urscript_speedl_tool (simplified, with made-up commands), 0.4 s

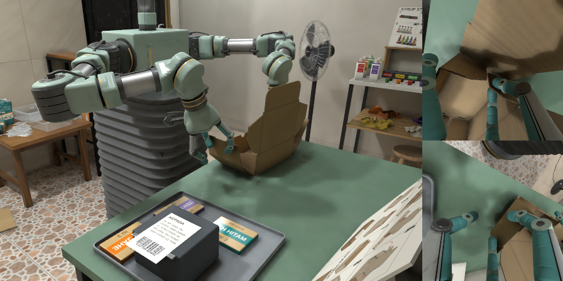R 8 359 808, 29 93 24, 63 -37 68, 59, tips 0 -38 147, 33 19 147, -33 19 147. L 229 405 1015, 9 99 -8, 93 -6 37, 62, tips 0 8 146, 87 -50 136, -6 -4 137. Base. Camera 454, 0 38 93, 100 -1 0

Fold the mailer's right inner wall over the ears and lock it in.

right: speedl(in_tool([-0.001, 0.117, 0.002, 0.00, 0.00, 0.00]), a=5)
right: rq_move(147)
right: set_thumb([0.000, 0.000, 0.000])
right: set_index([0.000, 0.000, 0.000])
right: set_middle([0.000, 0.000, 0.000])
left: speedl(in_tool([0.000, 0.000, 0.000, 0.00, 0.00, 0.00]), a=5)
left: rq_move(171)
left: set_thumb([0.000, 0.000, 0.000])
left: set_index([0.000, 0.000, 0.000])
left: set_middle([0.000, 0.000, 0.000])
set_base([0.000, 0.000, 0.000])
